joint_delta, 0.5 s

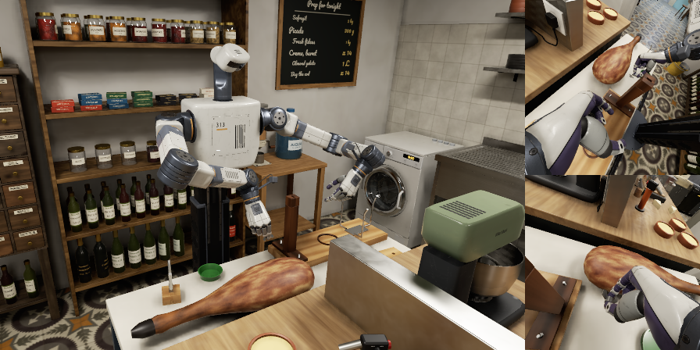R joints 84 15 -118 124 -144 79 -40, 375 34 157, -11 29 -95, 97 -18 -16, 0, tips 15 37 124, 16 56 125, 6 45 63, -10 43 55, -22 42 51. L joints 15 66 -13 103 110 -94 4, 364 319 271, -70 -34 -62, -67 62 41, 35, tips 15 -12 124, 15 -81 126, 6 -44 74, -9 -40 66, -21 -39 59. Torso joints 818. Base. Camera 1429 -593 841, -82 47 -34, 49 87 3

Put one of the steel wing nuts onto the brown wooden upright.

R577567502527428333361500t501512496i501489495m500500500r500500500l501499500 L587354419382553474619501t500500500i500499500m500500500r500500500l500500500 B500500500
